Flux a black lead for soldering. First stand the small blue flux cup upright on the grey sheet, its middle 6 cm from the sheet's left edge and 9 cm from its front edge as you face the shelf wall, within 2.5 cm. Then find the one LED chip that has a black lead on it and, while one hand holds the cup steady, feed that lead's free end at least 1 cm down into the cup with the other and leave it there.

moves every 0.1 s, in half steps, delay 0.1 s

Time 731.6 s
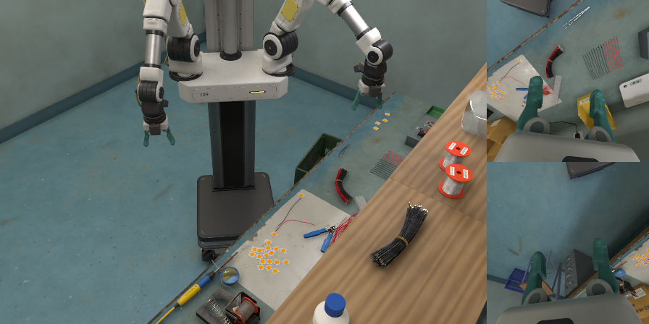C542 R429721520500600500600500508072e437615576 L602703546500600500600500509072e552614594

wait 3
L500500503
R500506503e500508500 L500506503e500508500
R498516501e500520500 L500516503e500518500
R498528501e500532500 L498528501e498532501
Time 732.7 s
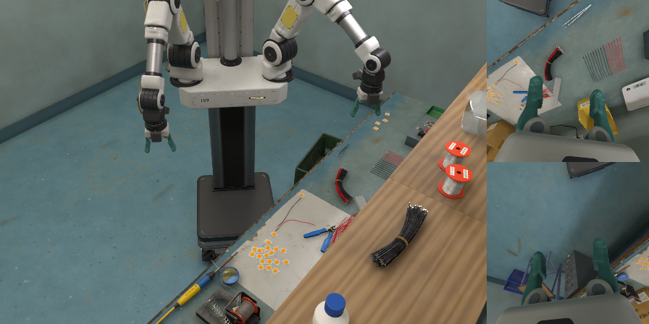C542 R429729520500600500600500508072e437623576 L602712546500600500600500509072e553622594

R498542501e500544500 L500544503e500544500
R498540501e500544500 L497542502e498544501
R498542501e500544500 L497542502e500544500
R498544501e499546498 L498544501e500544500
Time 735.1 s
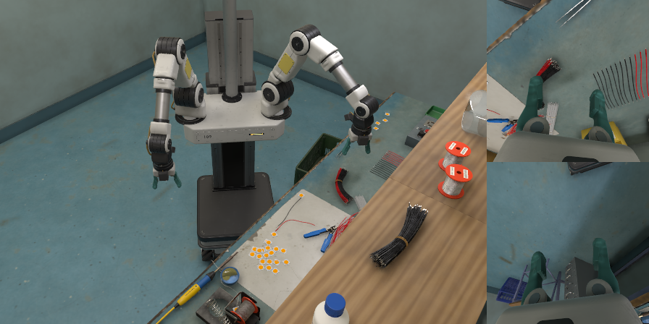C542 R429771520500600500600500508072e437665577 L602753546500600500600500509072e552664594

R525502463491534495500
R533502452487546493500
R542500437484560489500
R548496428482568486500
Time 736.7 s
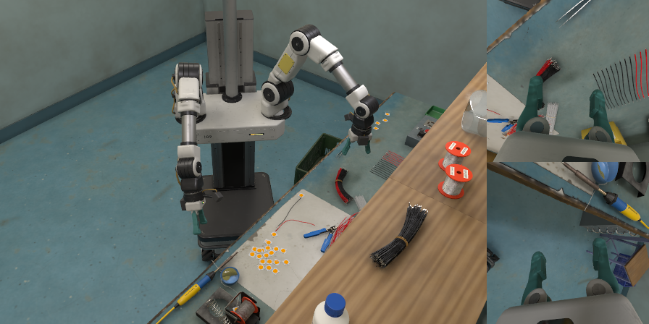C542 R465765464516585450480453414072e453679558 L602753546500600500600500509072e552664594

R547488431489560450500
R547490431491558449500
R545494430491556446500
R547498433493554445500
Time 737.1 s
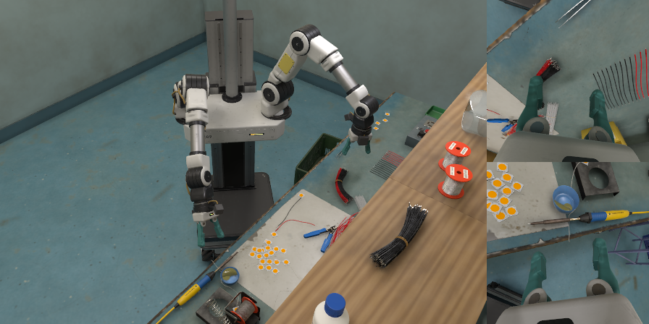C542 R475763450520576438433464435072e458687553 L602753546500600500600500509072e552664594

R542502440492548448500
R537504449495540454500
R525502460495530464500
R518502471495522471500 L498498501
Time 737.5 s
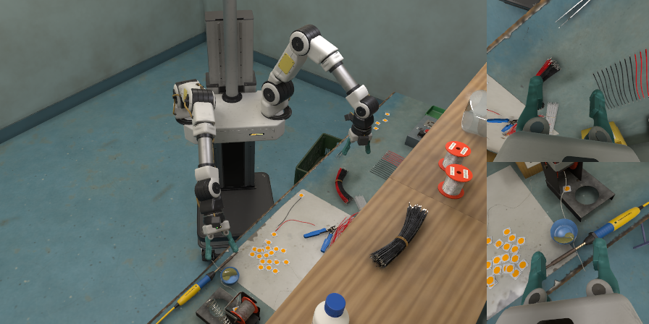C542 R484764437523565428407492463072e463699546 L602753546500600500600500509072e552664594

R511500481497514482500
R505500491497508490500
hold
hold
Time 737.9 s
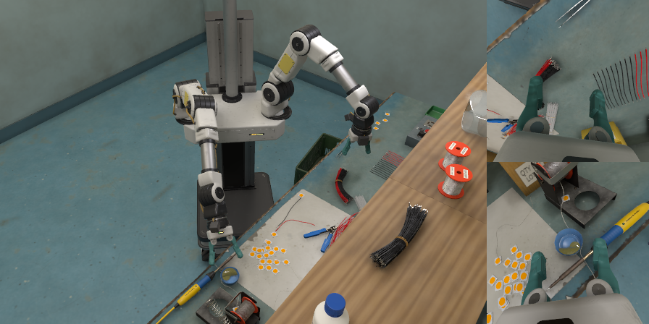C542 R486765434524562425405500470072e463702545 L602754546500600500600500509072e552664594

hold
hold
R497498502
R495496504
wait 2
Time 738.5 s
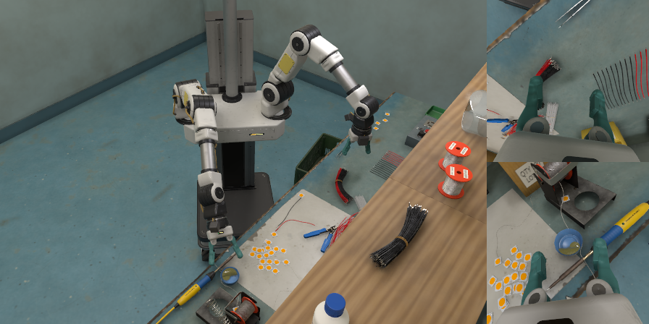C542 R486765435524562425405500470072e463702545 L602754546500600500600500509072e552664594

hold
R501506494497500500500
R503514485495500496500
R508524474492500496500
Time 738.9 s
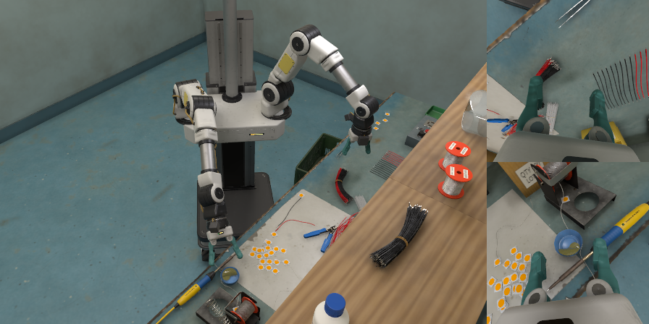C542 R486765434524561424405500470072e463702545 L602753546500600500600500509072e552664594

R511528469489500496500
R511530471488500497500
R507526477490500497500
R504518482
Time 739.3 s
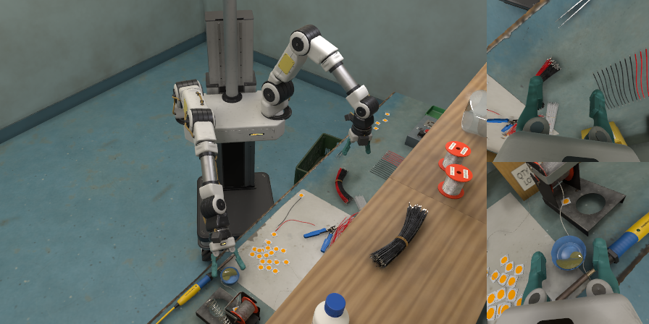C542 R488772428525555420405500470072e462713542 L602754546500600500600500509072e552664594

R504512489496500498500
R502504496
hold
hold
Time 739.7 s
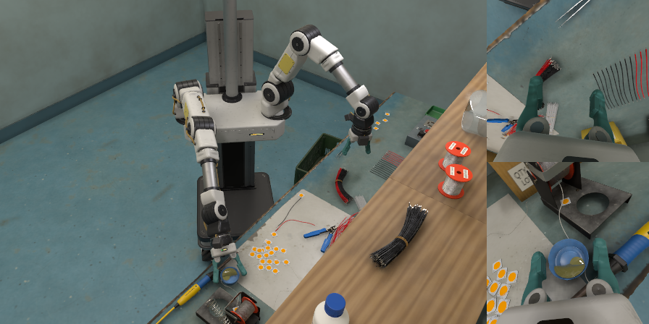C542 R489774425526553419405500470072e462721540 L602754546500600500600500509072e552664594

R500498503500500500482
hold
hold
hold
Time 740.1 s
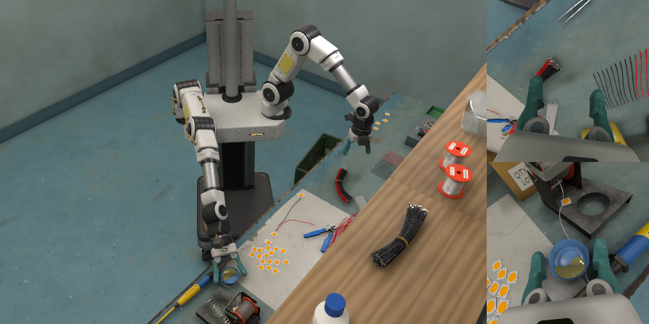C542 R489774425526553419405500470064e462722540 L602754546500600500600500509072e552664594

hold
R497498502500500500495
hold
hold
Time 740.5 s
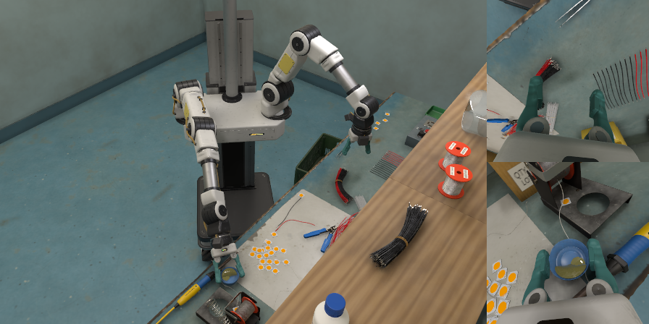C542 R489774425526553419405500470057e462722540 L602754546500600500600500509072e552664594

hold
hold
R496478505
R497458512
R508438527499494498500
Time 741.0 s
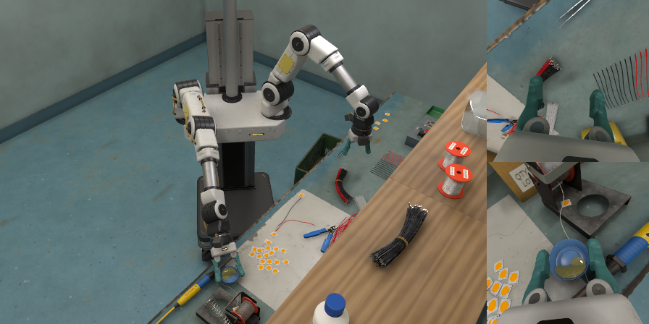C542 R489772425525553419405500470057e462721541 L602754546500600500600500509072e552664594

R526436543500488500500
R552456564502478499500
R573482578503470500500
R586496582500466500500
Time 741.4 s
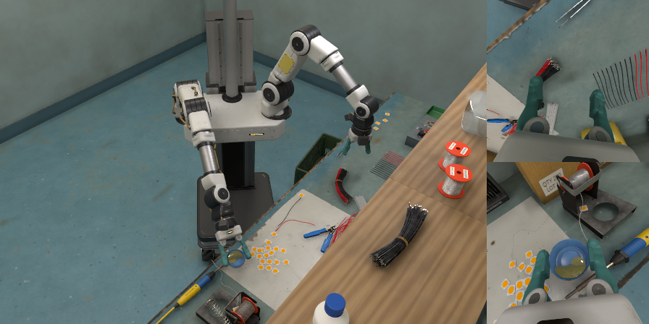C542 R496762435533553422408500461057e459704543 L602754546500600500600500509072e552664594

R590500584500464500500
R590498587499464498500
R587500587502464499500
R586500585502464499500
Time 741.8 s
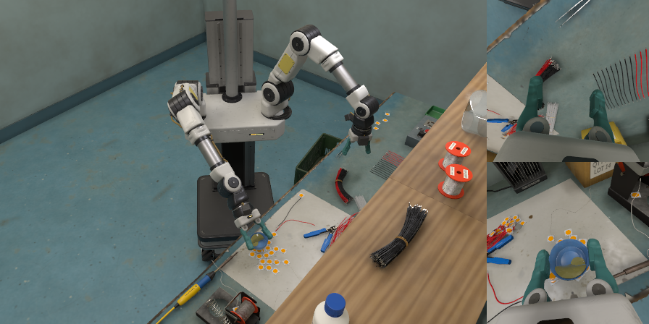C542 R515762451550553432420499440057e449699544 L602754546500600500600500509072e552664594

R590502587502464499500 L497498502499502498460
R587502587499466498500 L489498499497506500460
R587502587499466498500 L477500493496514501460
R584502586500466500500 L462500487493522500500
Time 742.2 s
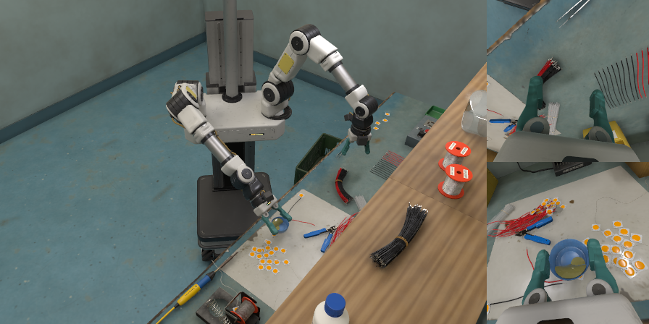C542 R533763468565553446436499423057e447698544 L601754546500600499600500506071e552664595

R583500585502466499500 L452502484491528502460
R586500588502466499500 L448502482490532503481
R583502585500466500500 L447504483490534503500
R577512577500468500500 L448504482490534503500
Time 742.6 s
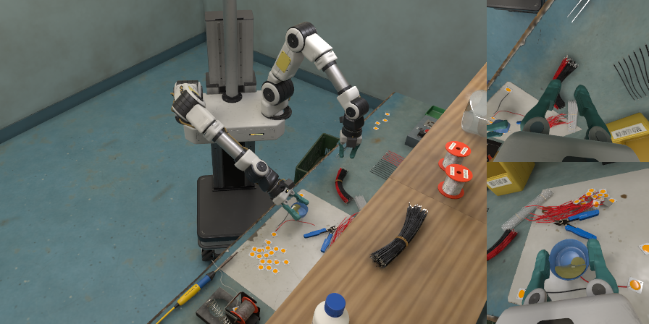C542 R550763485576553463456500410057e453699544 L592754542498600493599501486021e549663596

R563524565500474500500 L448502482490532503500
R536540540500484500500 L445502482491532502500
R511548517 L447502483491532502500
R498538501 L456502486491526502500
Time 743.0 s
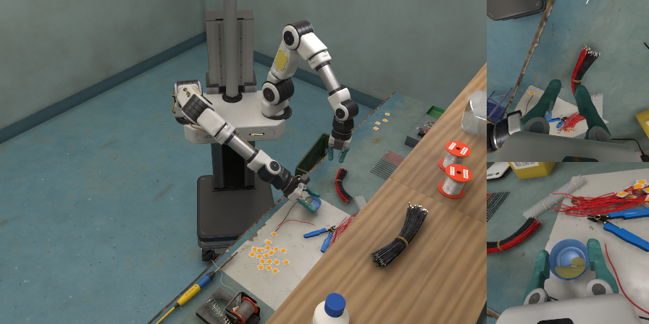C542 R561769496581554475471500404057e460703544 L582756538494599488593501463021e546661598

R497522500 L469500489493520500500
L482500496496510501500
R497500502
hold
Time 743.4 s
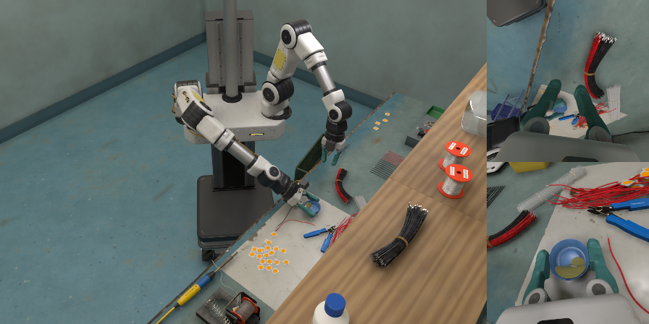C542 R561774496581554475470500404057e459708542 L576756536492598484588500452021e544661599

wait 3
L498496501
L496496501
hold
hold
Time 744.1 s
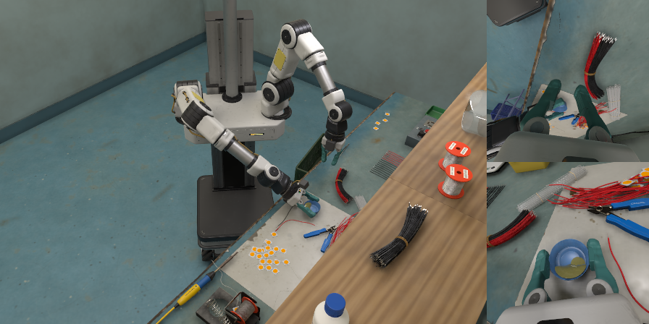C542 R561774496581554475470500404057e459708542 L576756536492598484588500453021e544661599

hold
R498498501500500500513
hold
hold
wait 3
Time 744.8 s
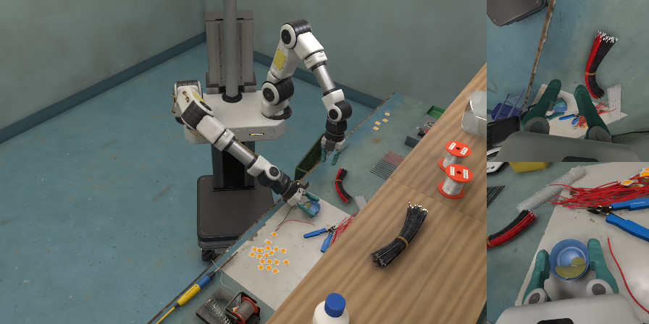C542 R561774496581554475470500404064e459708542 L576756536492598484588500453021e544661599

R492490503
R482478506
R467462510 L490498493
R450448513500498500500 L474502477
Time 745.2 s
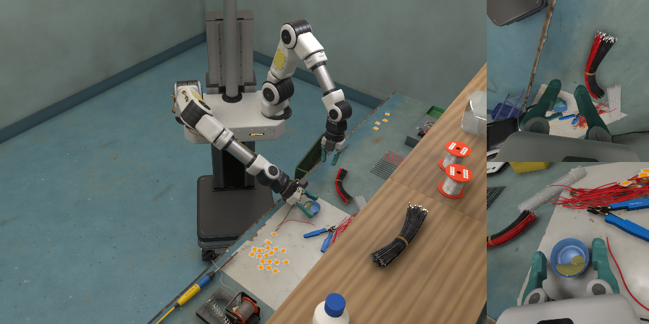C542 R560772496581554475470500404070e458706542 L576756536492598484588500453021e544661599

R430450511497494502500 L455508454
R411466506495488506500 L434512434
R399484500493484510500e438460518 L422514421
R395492498494482512500e439466519 L421516417
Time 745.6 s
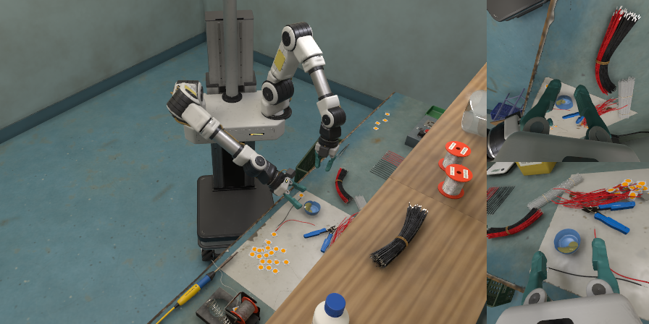C542 R547764498580555477474497404070e446696545 L568758527492598485588500453021e545662595

R393496499493482513460e444468523 L420516415
R392496497493482513460 L418516417498498501500
R392496497493482513460 L419516418
R392496497493482513500 L422518419
